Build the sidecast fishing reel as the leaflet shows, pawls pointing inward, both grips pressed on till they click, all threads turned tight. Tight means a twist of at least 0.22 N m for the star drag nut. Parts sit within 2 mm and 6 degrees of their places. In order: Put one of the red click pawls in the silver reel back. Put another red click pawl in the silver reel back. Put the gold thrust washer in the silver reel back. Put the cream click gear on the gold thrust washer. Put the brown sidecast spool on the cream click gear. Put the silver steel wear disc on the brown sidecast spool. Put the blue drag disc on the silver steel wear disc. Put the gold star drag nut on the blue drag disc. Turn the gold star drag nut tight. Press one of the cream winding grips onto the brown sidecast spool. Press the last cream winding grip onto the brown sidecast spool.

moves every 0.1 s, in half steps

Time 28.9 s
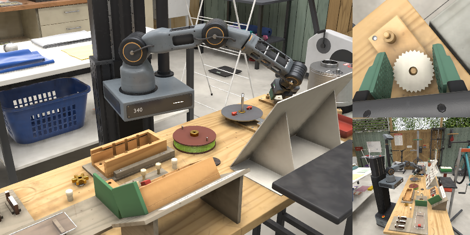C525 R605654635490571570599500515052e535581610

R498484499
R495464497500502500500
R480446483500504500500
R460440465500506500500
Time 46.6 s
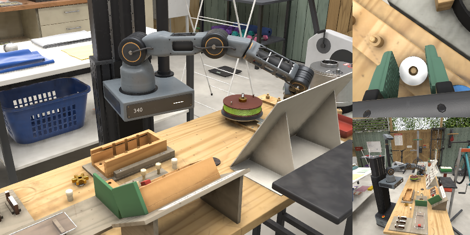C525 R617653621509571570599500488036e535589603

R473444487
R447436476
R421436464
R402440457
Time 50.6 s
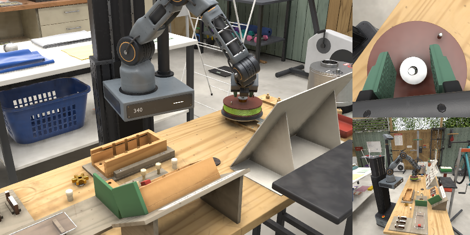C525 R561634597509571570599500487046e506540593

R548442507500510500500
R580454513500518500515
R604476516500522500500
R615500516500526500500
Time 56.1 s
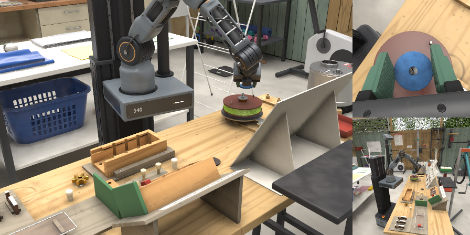C525 R563626597510571570599499486047e502536595

R481518497501494503500
hold
hold
hold
R500508500
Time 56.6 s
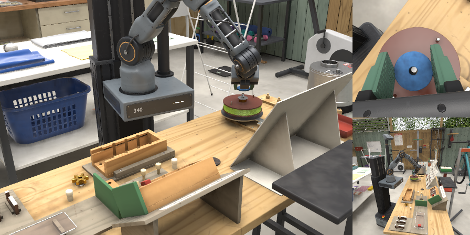C525 R561628597508571570599500488047e503537594

R497518501
R497522501
R500518500
R500516500
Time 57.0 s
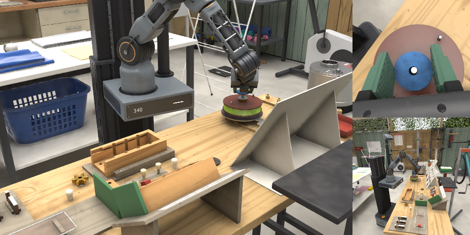C525 R561632597508571570599500488047e504538593

R500516500
R500516500
R501518498
R501518498
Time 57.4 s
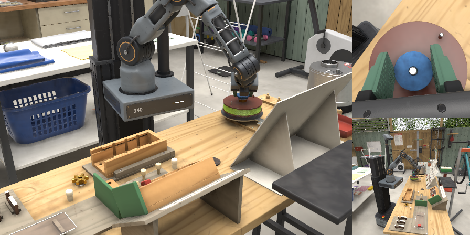C525 R561636597508571570599500488047e506540592

R500516500
R500510500498502499500
hold
R500508500
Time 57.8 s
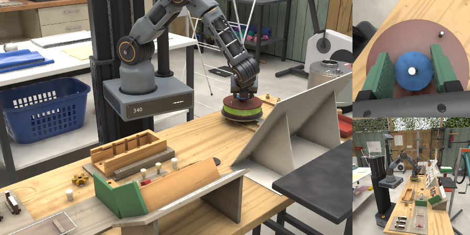C525 R561637597509570571599500487047e506541592

hold
R500508500500500500511
hold
hold
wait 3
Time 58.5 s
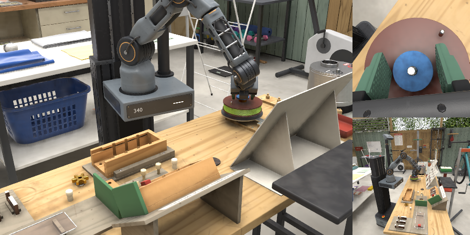C525 R561638597509570571599500487058e507541592

R500496500
R498478499
R493456496497498501500
R471442479487488501500
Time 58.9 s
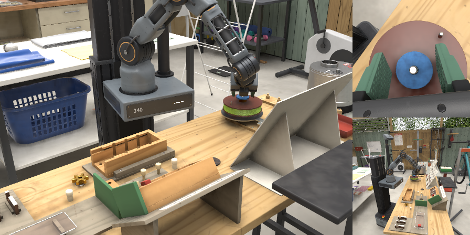C525 R560633597509571570599500488058e504539593

R446440458477478502500
R421456438469468500500
R407478427463462498500
R398494418459458498500
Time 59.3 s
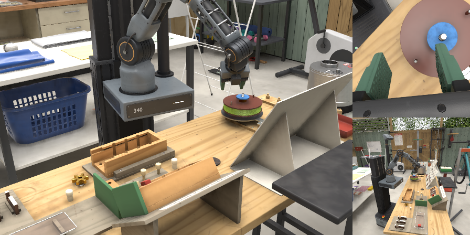C525 R546624585496584554600499509058e493530597

R398502418460458496500
R399508417460458491500
R402512416461458490500
R402514419465458487500
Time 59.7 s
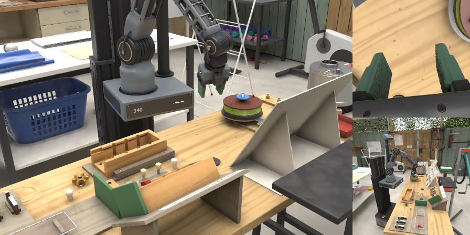C525 R525626568490596527592499538058e482525600

R402516419470458488500
R401516421477458488500
R401514421481458488500
R403512422485458490500
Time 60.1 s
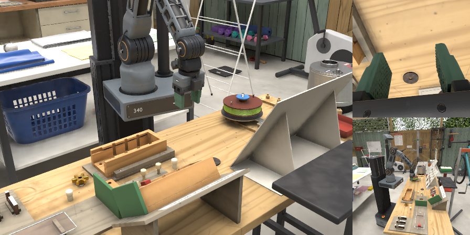C525 R507628553494599509579499561058e473522600

R402514423488458492500
R401516425492458495500
R401514425493460496500
R402514423497458498500
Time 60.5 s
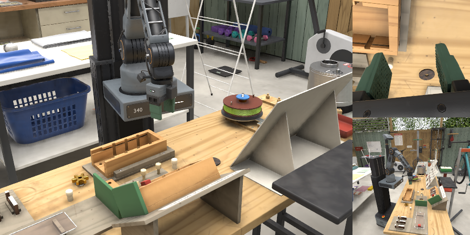C525 R485631536500600501555499584058e467523594

R399514424497458501500
R401514425497458501500
R401516428499458502500
R402518426499458502500
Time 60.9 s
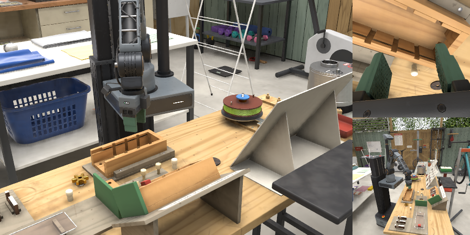C525 R464634520501600500527500596058e461528583

R402518426499460502500
R400520427499460502500
R401524428499460502500
R402528426499458502500
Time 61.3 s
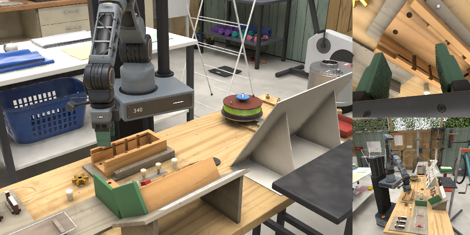C525 R444638504500600500498500600058e452537571

R406530428499460502500
R411536434500462500500
R422544443500468500500
R448544460497478501500
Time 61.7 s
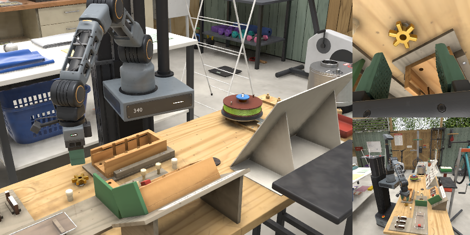C525 R425645491500600501471499596058e443550560

R473538478497488501500
R489524491
hold
hold
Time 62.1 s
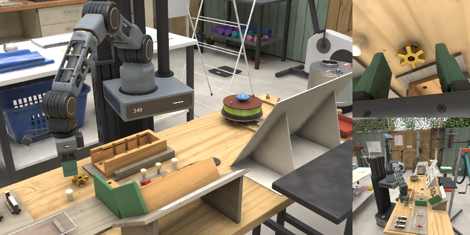C525 R422651488500600500466500594058e441556557

hold
hold
hold
R502500501
hold
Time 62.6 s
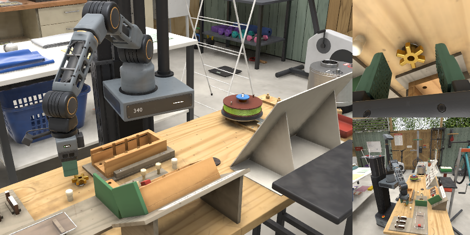C525 R422651488500600500466500594058e441555557

hold
hold
R515516502500496500500
R529530502500494500500
R531538503
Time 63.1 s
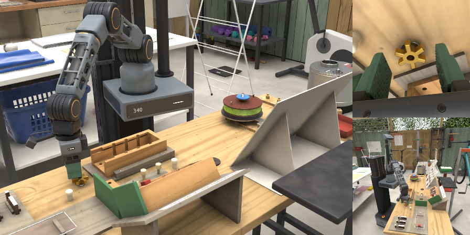C525 R424653488500600500464500593058e442556556

R521536501500498500500
R511534502500498500500
R504530500
R500518500
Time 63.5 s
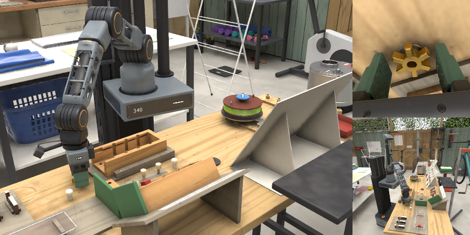C525 R428661489500600500463500593058e443559554

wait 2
R500500500500500500460
R500500500500500500460
R500500500500500500460
hold
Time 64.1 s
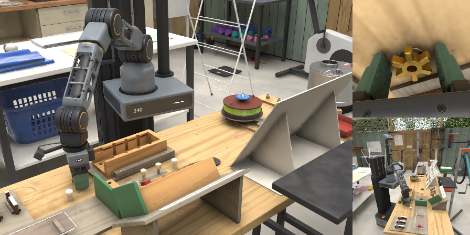C525 R428662488500600500463500593058e443560554

hold
R500500500500500500460
R500500500500500500490
R500500500500500500490
R500500500500500500490
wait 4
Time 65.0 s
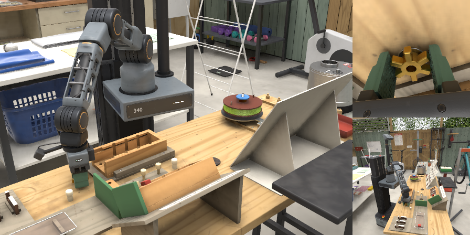C525 R428662489500600500463500593044e443560554

R500480500
R502454501
R504422505500498500500
R511402509500496500500
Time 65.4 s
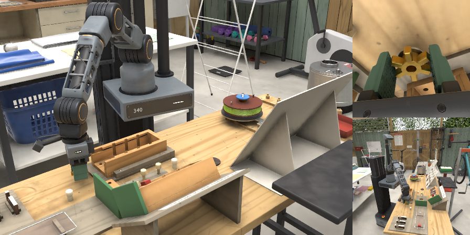C525 R428653489500600500462500593044e444555557

R523388517500492500500
R535388527502488501500
R549396538503482499500
R560404548501478498500
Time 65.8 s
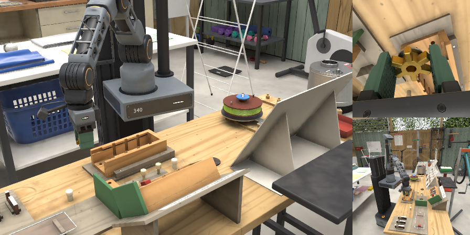C525 R435630494500600500455500589044e449540568

R573418556500472500500
R581434563502470501500
R589448569503468499500
R593458573501466498500
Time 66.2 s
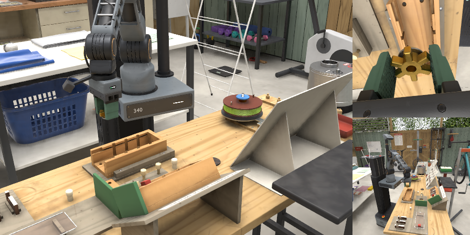C525 R451615507499600500437500578044e456528583

R595470574501464498500
R597478576503464499500
R599486575503464499500
R600492578501464498500
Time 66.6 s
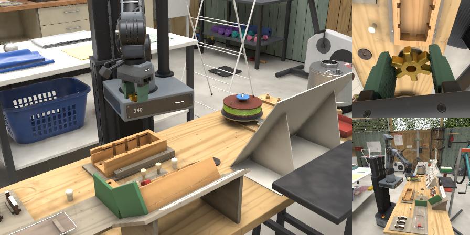C525 R471610523500600500419500559044e462522598

R600498578501464498500
R598502577500464500500
R600506578500464500500
R600508578501464498500
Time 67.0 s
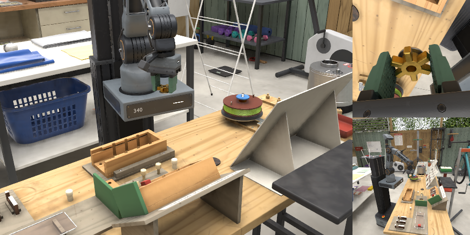C525 R492610539499600499407500536044e464519608

R600508578501464498500
R602508579501464498500
R600508578501464498500
R600510578503462499500
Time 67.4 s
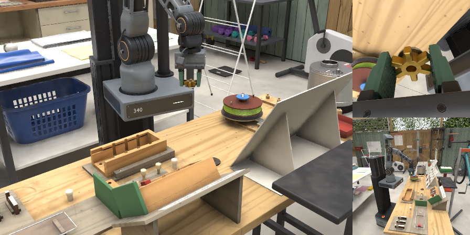C525 R512612556500600499401500510044e466519612

R598512577503464499500
R600512578501464498500
R601514580501464498500
R599514579501464498500
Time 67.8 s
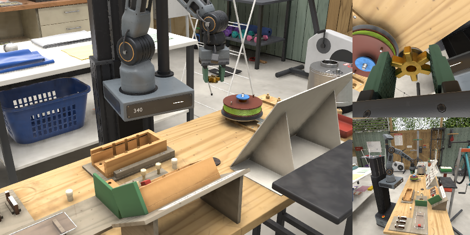C525 R533614572499600499401499484044e473520612

R600518578501464498500
R598522577501464498500
R591528572501466498500
R581532563501470498500
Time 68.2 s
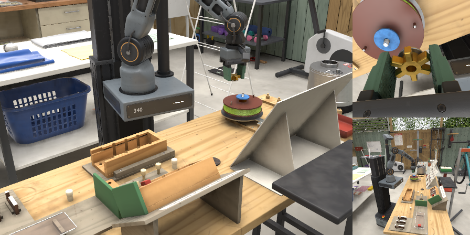C525 R552618587500600499409499460044e485523612

R556534545501478498500
R535534527500488500500
R516522512
R505508503500498500500
